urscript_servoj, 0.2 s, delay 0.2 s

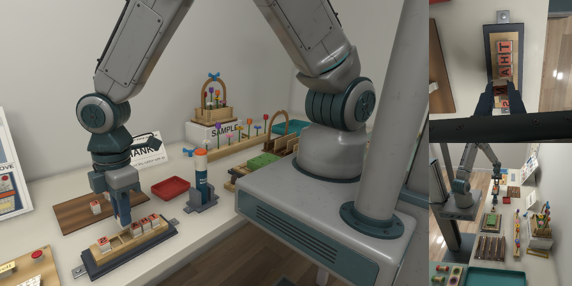R joints -77 40 -19 109 21 35 131, 289 432 76, 1 0 -100, -100 -5 -1, 21. Torso joints 545. Base. Camera -141 550 385, 71 -62 -34, -66 -75 0
servoj([-1.3488, 0.6915, -0.3392, 1.8972, 0.3696, 0.6107, 2.2949])
rq_move(206)
set_torso([0.545])
set_base([0.000, 0.000, 0.0000])

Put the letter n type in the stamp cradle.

servoj([-1.3613, 0.7245, -0.3310, 1.9041, 0.3949, 0.5737, 2.3277])
rq_move(215)
